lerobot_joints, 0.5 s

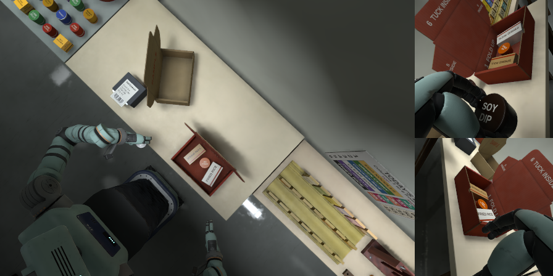R joints -25 104 14 129 117 -31 -20, 365 -307 927, 6 7 -100, 64 76 9, 76, tips 13 -5 104, 18 84 106, 4 84 106. L joints 27 39 -7 133 91 -114 46, 416 176 937, 3 -3 -100, -76 65 -4, 42, tips 13 -8 105, 18 -64 106, 3 -61 106. Torso joints 228. Base. Camera 576 -73 2084, 5 6 -100, 73 -68 0
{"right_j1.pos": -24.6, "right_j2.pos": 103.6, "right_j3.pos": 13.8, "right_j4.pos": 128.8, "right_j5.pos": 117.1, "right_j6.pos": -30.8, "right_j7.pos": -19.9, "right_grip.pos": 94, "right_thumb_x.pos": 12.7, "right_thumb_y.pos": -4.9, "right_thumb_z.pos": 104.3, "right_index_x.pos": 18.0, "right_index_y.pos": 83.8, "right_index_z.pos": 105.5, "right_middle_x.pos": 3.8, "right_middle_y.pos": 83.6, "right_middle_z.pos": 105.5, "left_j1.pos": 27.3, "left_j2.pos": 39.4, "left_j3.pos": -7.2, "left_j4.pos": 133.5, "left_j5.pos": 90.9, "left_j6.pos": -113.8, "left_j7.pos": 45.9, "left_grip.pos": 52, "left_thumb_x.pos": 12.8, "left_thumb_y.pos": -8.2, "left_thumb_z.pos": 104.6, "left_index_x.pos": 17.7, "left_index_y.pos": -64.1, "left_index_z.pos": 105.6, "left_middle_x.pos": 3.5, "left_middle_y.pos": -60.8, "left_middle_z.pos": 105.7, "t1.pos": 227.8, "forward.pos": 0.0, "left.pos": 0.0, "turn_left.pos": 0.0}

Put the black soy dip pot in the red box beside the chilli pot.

{"right_j1.pos": -24.6, "right_j2.pos": 104.4, "right_j3.pos": 13.9, "right_j4.pos": 129.2, "right_j5.pos": 116.4, "right_j6.pos": -30.1, "right_j7.pos": -19.0, "right_grip.pos": 94, "right_thumb_x.pos": 12.9, "right_thumb_y.pos": -5.1, "right_thumb_z.pos": 104.1, "right_index_x.pos": 17.9, "right_index_y.pos": 83.7, "right_index_z.pos": 105.5, "right_middle_x.pos": 3.8, "right_middle_y.pos": 83.8, "right_middle_z.pos": 105.5, "left_j1.pos": 26.8, "left_j2.pos": 39.5, "left_j3.pos": -6.6, "left_j4.pos": 133.4, "left_j5.pos": 91.1, "left_j6.pos": -113.5, "left_j7.pos": 45.3, "left_grip.pos": 33, "left_thumb_x.pos": 12.9, "left_thumb_y.pos": -16.7, "left_thumb_z.pos": 104.3, "left_index_x.pos": 17.5, "left_index_y.pos": -58.5, "left_index_z.pos": 104.5, "left_middle_x.pos": 3.6, "left_middle_y.pos": -57.8, "left_middle_z.pos": 105.1, "t1.pos": 227.8, "forward.pos": -9.3, "left.pos": -93.0, "turn_left.pos": 2.9}
